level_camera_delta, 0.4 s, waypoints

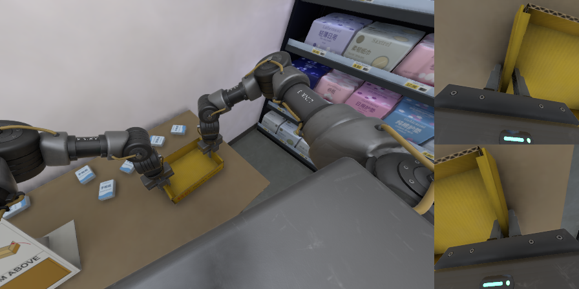R -31 646 420, 0 100 0, 77 0 64, 9. L -230 644 258, 0 100 0, 77 0 63, 26. Base. Camera 663, 0 80 60, 100 0 0

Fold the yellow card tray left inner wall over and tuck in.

R500502500500500499499 L498499499499500501475 B500500499
